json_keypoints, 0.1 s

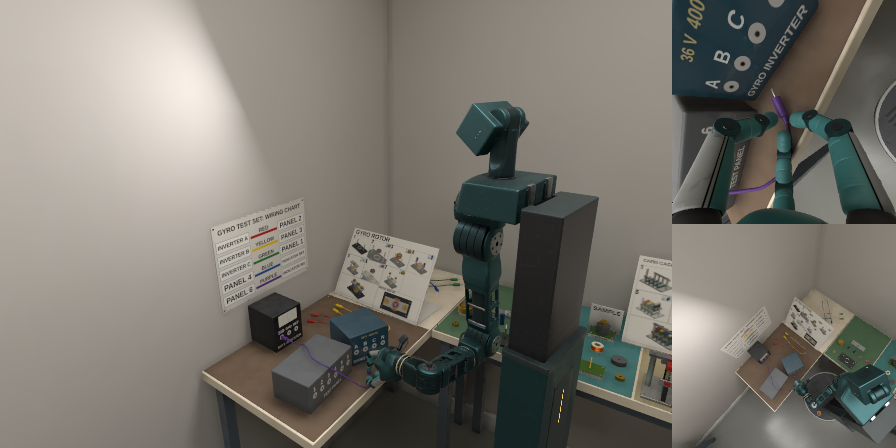R 297 186 19, 72 -4 -69, -69 5 -72, 17, tips 0 -17 152, 15 8 152, -15 8 152. Base. Camera -456 961 867, 72 -62 -31, -67 -75 -4
{"arm": {"points": [211.3, 190.3, 102.6, 310.5, 184.7, 32.8, 284.5, 186.4, 5.8], "thumb": [0.0, -17.2, 152.3], "index": [14.7, 8.5, 152.2], "middle": [-14.7, 8.5, 152.1]}, "base": [0.0, 0.0, 0.000]}

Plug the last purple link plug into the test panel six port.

{"arm": {"points": [208.5, 197.0, 102.0, 307.4, 194.5, 31.2, 279.1, 195.3, 3.0], "thumb": [0.0, -17.4, 152.4], "index": [15.0, 8.5, 152.3], "middle": [-17.6, 9.9, 153.5]}}
